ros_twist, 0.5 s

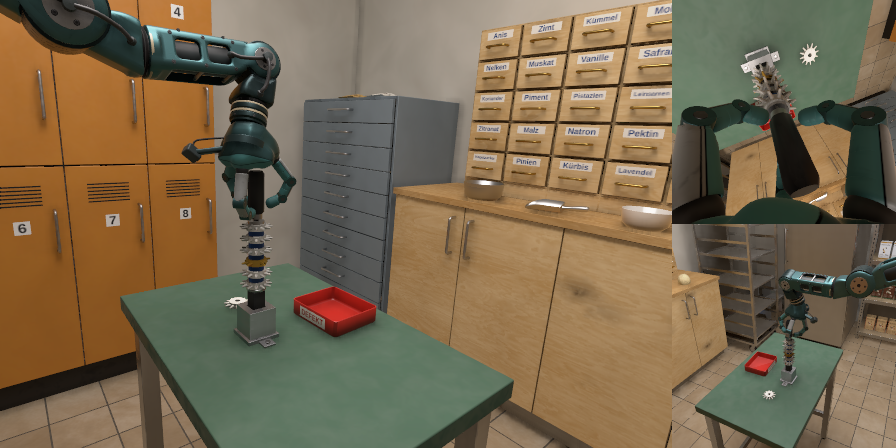R 640 17 243, 21 21 -96, 68 68 29, 37, tips 0 -27 136, 23 13 136, -23 13 136. Base. Camera 324 -637 391, 59 77 -23, 80 -60 4

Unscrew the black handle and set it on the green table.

twist: {linear: {x: 0.001, y: -0.009, z: 0.001}, angular: {x: 0.00, y: -0.01, z: -2.14}}
gripper: {position: 0.037}
thumb: {thumb_x: 0.000, thumb_y: 0.000, thumb_z: 0.000}
index: {index_x: 0.000, index_y: 0.000, index_z: 0.000}
middle: {middle_x: 0.000, middle_y: 0.000, middle_z: 0.000}
cmd_vel: {linear: {x: 0.000, y: 0.000}, angular: {z: 0.000}}
